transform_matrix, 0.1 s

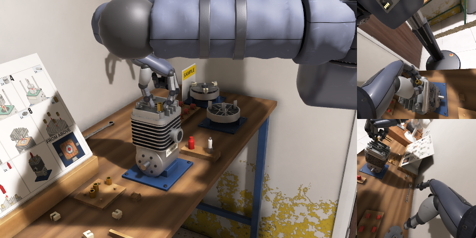R 601 -326 1092, 0 0 -100, 48 88 0, 96, tips 15 -12 123, 24 104 125, 7 106 125, -10 40 66, -21 39 59. L 448 13 1019, 1 1 -100, 95 32 1, 18, tips 15 -30 124, 24 -64 125, 6 -63 126, -10 -41 65, -21 -38 59. Base. Camera 176 841 1380, 24 -88 -42, -97 -25 -1
right matrix: -0.877 0.481 -0.001 0.601 0.481 0.877 -0.003 -0.326 -0.001 -0.004 -1.000 1.092; gripper: 0.096; thumb: 0.015 -0.012 0.123; index: 0.024 0.104 0.125; middle: 0.007 0.106 0.125; ring: -0.010 0.040 0.066; little: -0.021 0.039 0.059
left matrix: -0.317 0.948 0.007 0.448 0.948 0.317 0.010 0.013 0.007 0.010 -1.000 1.019; gripper: 0.018; thumb: 0.015 -0.030 0.124; index: 0.024 -0.064 0.125; middle: 0.006 -0.063 0.126; ring: -0.010 -0.041 0.065; little: -0.021 -0.038 0.059
base: 0.000 0.000 0.000

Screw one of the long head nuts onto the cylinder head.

right matrix: -0.877 0.481 -0.001 0.600 0.481 0.877 -0.003 -0.326 -0.001 -0.003 -1.000 1.092; index: 0.024 0.105 0.124
left matrix: -0.738 0.675 0.008 0.447 0.675 0.738 0.005 0.013 -0.002 0.009 -1.000 1.019; thumb: 0.014 -0.030 0.124; middle: 0.006 -0.064 0.126; little: -0.021 -0.039 0.059
